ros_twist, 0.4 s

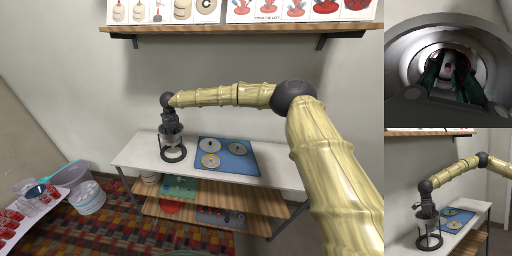R 698 243 124, 0 1 -100, 60 -80 -1, 28. Camera 137 16 597, 81 16 -56, 19 -98 0

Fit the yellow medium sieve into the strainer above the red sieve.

twist: {linear: {x: -0.001, y: 0.000, z: 0.108}, angular: {x: 0.00, y: 0.00, z: 0.00}}
gripper: {position: 0.028}
